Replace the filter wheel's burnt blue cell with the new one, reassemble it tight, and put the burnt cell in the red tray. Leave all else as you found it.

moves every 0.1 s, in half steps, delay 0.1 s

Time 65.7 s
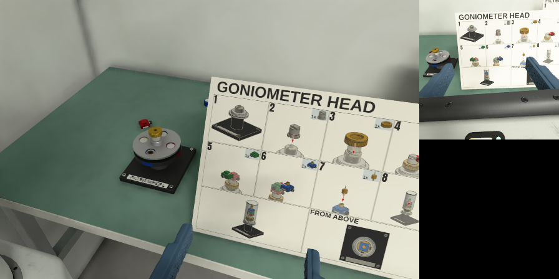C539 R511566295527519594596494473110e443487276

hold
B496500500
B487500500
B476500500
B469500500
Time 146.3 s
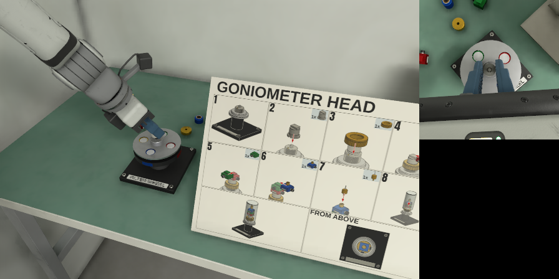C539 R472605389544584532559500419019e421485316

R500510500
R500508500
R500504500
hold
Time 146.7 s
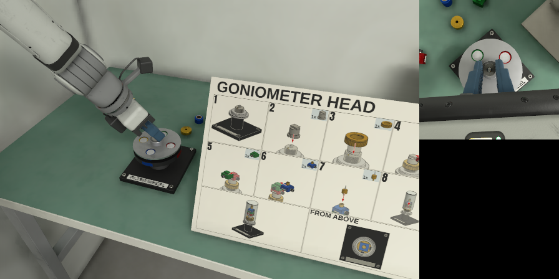C539 R472607389544584532559500419019e422486317

hold
R500502500498500500515
R500502500498500500512
hold
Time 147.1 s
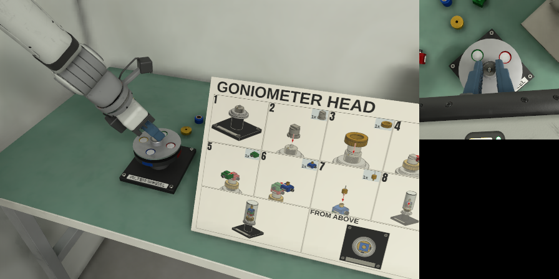C539 R472607389544584531559499419019e422486317

hold
hold
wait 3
R500486500
R502472502500500502513
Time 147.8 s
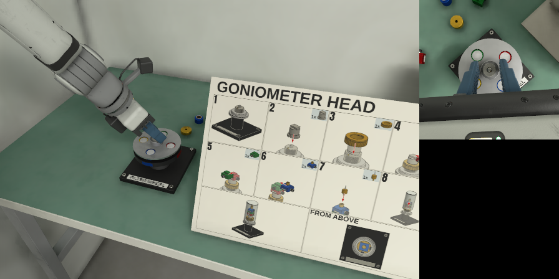C539 R472607389544584531559499419031e421486317

R506466508498500504500
R511472521494498508500
R520488543489498513500
R527506560487498519500
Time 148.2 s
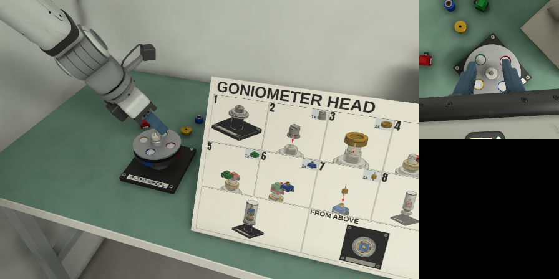C539 R473601392541586529559499420043e421485315

R530522572483498525500
R530532578480498527500
R530544578480498527500
R530554572480498527500
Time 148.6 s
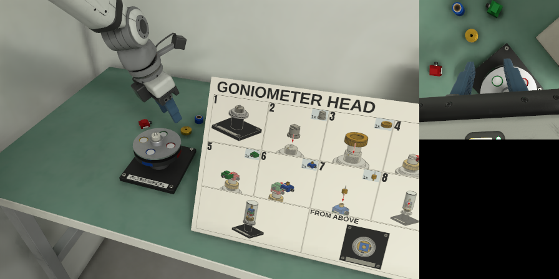C539 R479605407525595518560499420044e430494330

R525562557483498525500
R516568543483498523500
R509558525487500519500
R505542510491500512500
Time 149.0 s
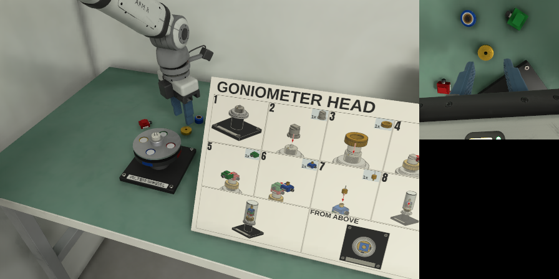C539 R484618420506600504562499421044e442512347

R502522502496500506500
hold
hold
hold
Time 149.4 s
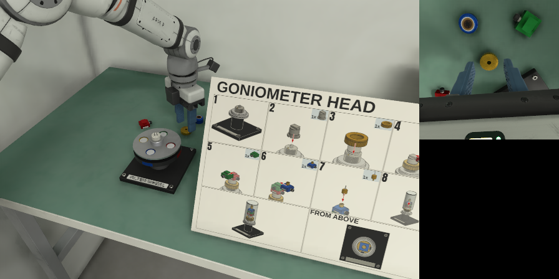C539 R485624421500600499562499421044e446519352

hold
R498510500
R498522498502500500500
R500526498
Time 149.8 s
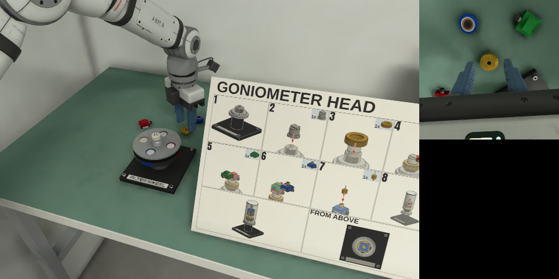C539 R485625421500600499562499421044e446519352

R500522500
R500514500
hold
hold
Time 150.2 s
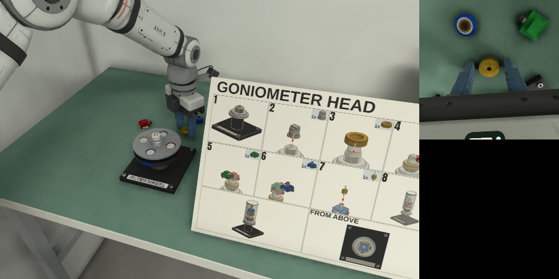C539 R484630421500600500562500421044e446521353

R500498500500500500460
R500500500500500500460
R500500500500500500460
R498500500500500500460
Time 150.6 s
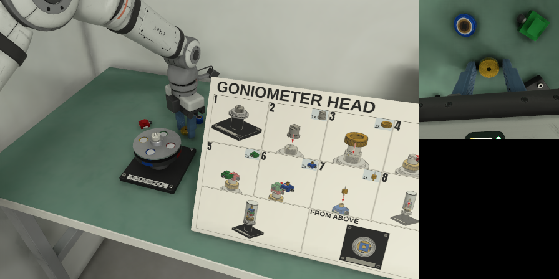C539 R485630421500600500562500421036e446521353

hold
R500498500
hold
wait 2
R500482498
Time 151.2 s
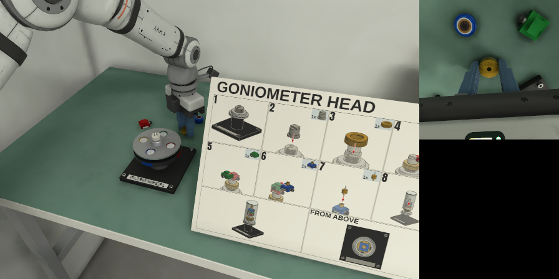C539 R484630421500600500562500421028e446521353

R498464496500498500500
R493438484
R486420471500496500500
R479416451500496500500
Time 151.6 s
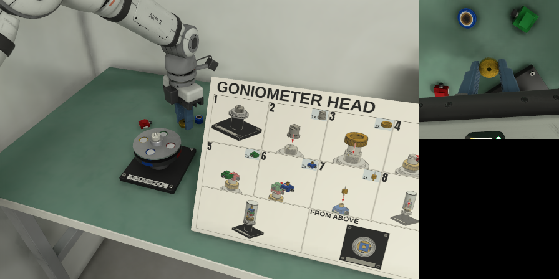C539 R484620419500600500563500422028e445517350

R471424436500496500500
R466436424498496500500
R465446416498496500500
R465460416
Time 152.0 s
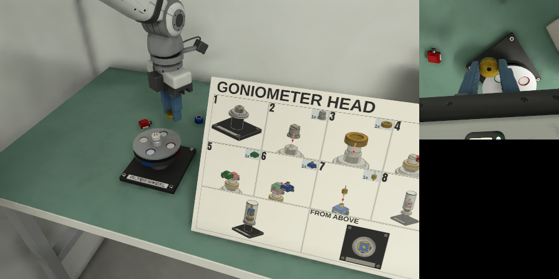C539 R477605404501600500565500424028e438501337

R466476422
R473496442498498502500
R484508463
R495508484
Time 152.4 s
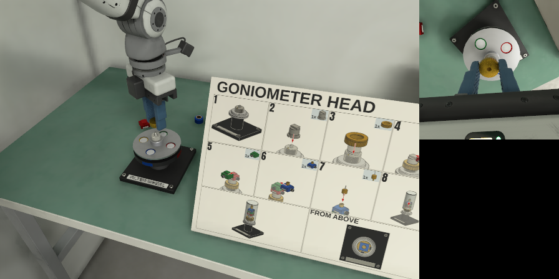C539 R471601390500600500566500425028e431491324

R498504496500500500500
hold
hold
hold
R500502500
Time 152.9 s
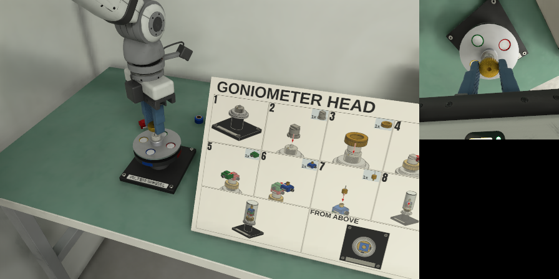C539 R471602388500600500566500425028e431491323

R500506500
R500510500
R500510500
R500508500
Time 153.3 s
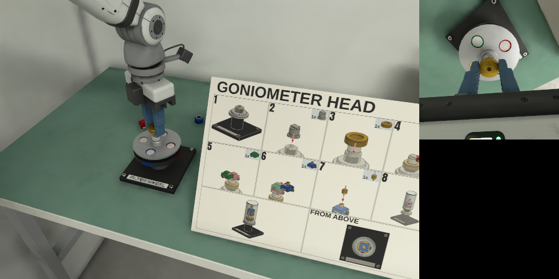C539 R471604389500600500566500425028e431491324

R500508500
hold
hold
R500500500500548500500
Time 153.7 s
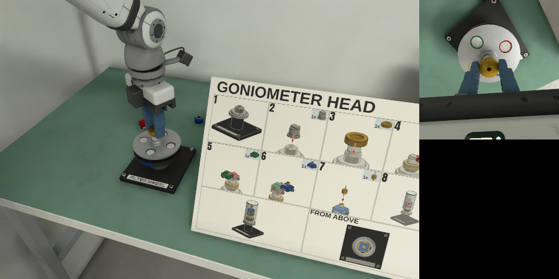C539 R471605388500600500566500425028e432492324

R500502500500598498500
R500502500500616498500
R502502500500616498500
R500502500500616500500
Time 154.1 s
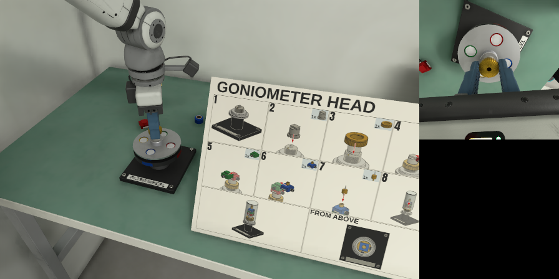C539 R471605388500600500504500400028e432492324

R502502500500616500500
R500502500500616498500
R500502500500616498500
R500502500500616500500
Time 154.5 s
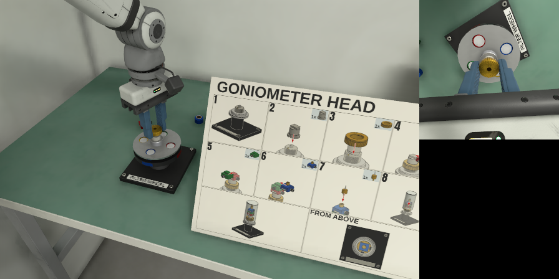C539 R471605388500600500419500441028e431492324

R500502500500616500500
R500502500500616500500
R500502500500616500500
R500502500500616500500
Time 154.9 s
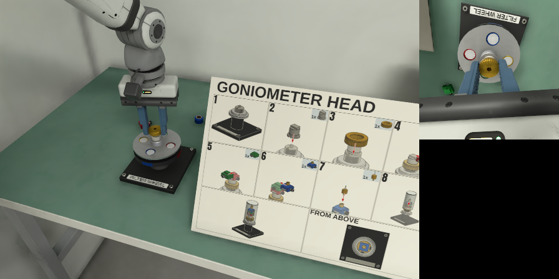C539 R471605388500600500401500514028e432492324

R500502500500616500500
R500502500500618500500
R500502500500618500500
R500502500500616500500
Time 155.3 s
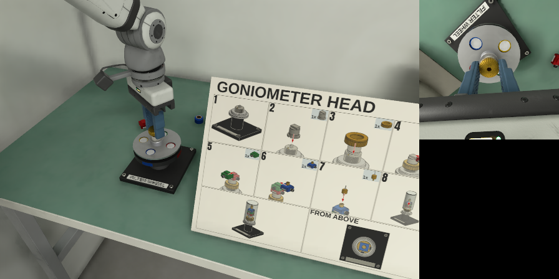C539 R471605388500600500448500585028e432492324

R500502500498616500500
R500502500498616500500
R500502500500616500500
R500502500500616500500
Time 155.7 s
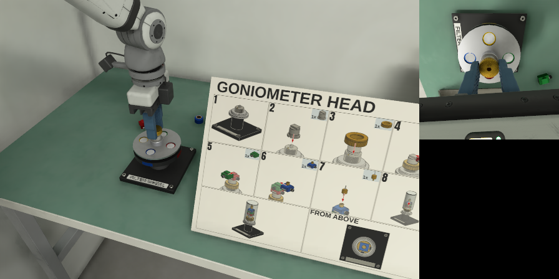C539 R471605388500600500532500595028e432492324

R500502500498616500500
R500502500498616500500
R500502500500616500500
R500502500500616500500
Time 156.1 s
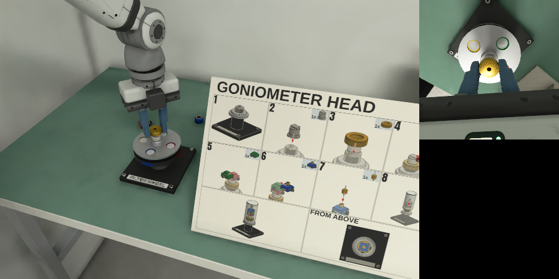C539 R471605388500600500593500536028e432492324

R500502500498608500515
R500500500498568500511
R500498500500516500500
R500498500500456500500
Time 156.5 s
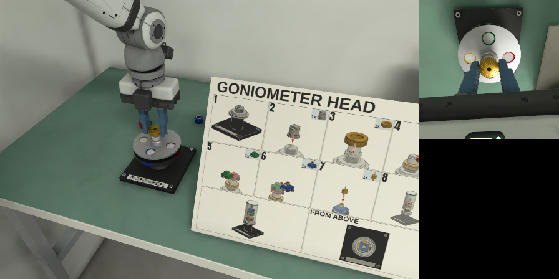C539 R471605388500600500597500475034e432492324

R500498500500408500500
R500500500500386500500
R500500500500384500500
R500498500500384500500
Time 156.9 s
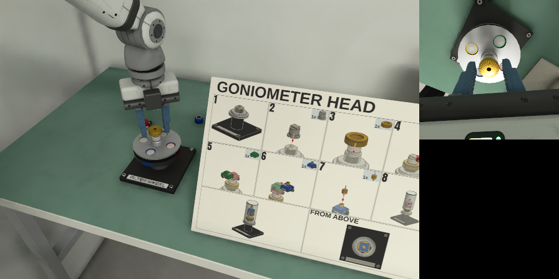C539 R471605388500600500591500541039e432492324

R500498500500384500500
R500500500500384502500
R500500500500384502500
R500500500500384500500
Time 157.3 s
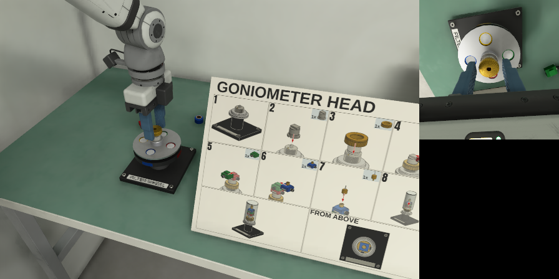C539 R471605389500600500527500596039e431492324

R500500500500384500500
R500500500500384500500
R500500500500384500500
R500498498500384500500
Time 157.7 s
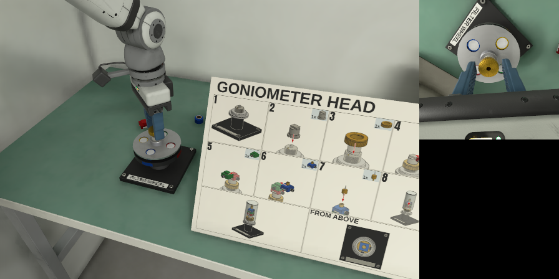C539 R471605389500600500443500582039e432492324

R500498500500384500500
R500500500500384500500
R500500500498384500500
R500500500498384500500
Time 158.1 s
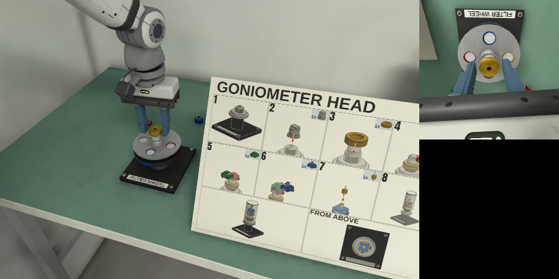C539 R471605389500600500400500509039e431492324

R500500500500384500500
R500500498500384502500
R500500498500384502500
R500500500500384500500
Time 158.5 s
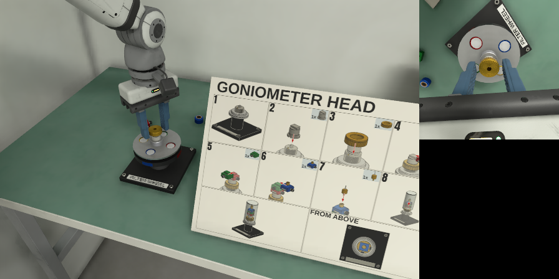C539 R471605388500600500430500429039e432492324

R500500500500384500500
R500498500500384500500
R500500500500384500500
R500500500500384500500
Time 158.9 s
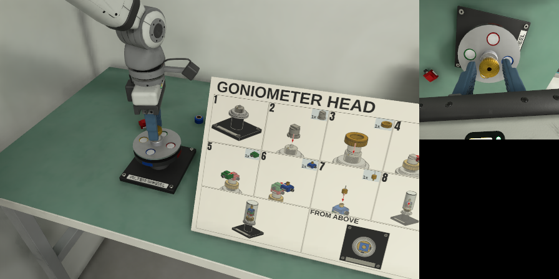C539 R471605389500600500509500400039e432492324

R500500500500392502461
R500498500500432502500
R500500500500476500500
hold
